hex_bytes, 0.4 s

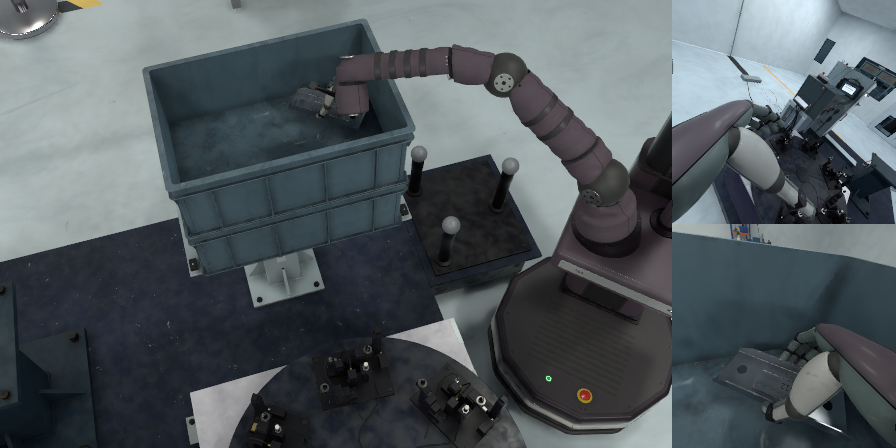R -61 1428 1240, -43 88 18, 32 -4 95, 64, tips 16 3 140, 21 82 140, 4 82 140, -13 82 136, -27 82 121. L 635 1247 406, -88 44 16, 16 -3 99, 114, tips 15 24 137, 21 -109 141, 4 -109 141, -13 -110 136, -28 -111 118. Camera 1728, -2 86 51, 100 2 0

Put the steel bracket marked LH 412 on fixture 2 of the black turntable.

9CE6743D381C80881191A8008008008008008008008008008008008008008008007FF7FF7FB800800800000800800800800800800800800800800800800800800800
